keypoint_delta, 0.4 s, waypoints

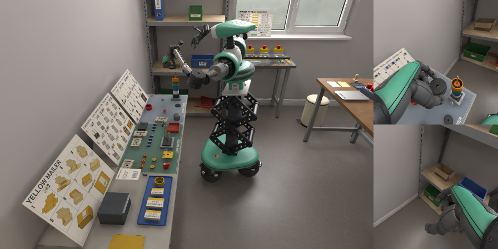R 51 622 2301, -37 92 -13, -33 0 94, 43, tips 15 7 124, 15 86 125, 6 44 74, -10 40 66, -21 39 60. L -124 625 1768, 23 92 32, 81 0 -59, 28, tips 15 -18 124, 15 -78 125, 7 -44 69, -10 -41 61, -21 -40 55. Base. Camera 942, -1 55 84, 100 1 0

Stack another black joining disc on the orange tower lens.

R501499499498501504501501495t500500500i500500500m500500500r500500500l500500500 L501500499488499508511499492t499496499i500504500m500500500r501501500l500500500 B507445491
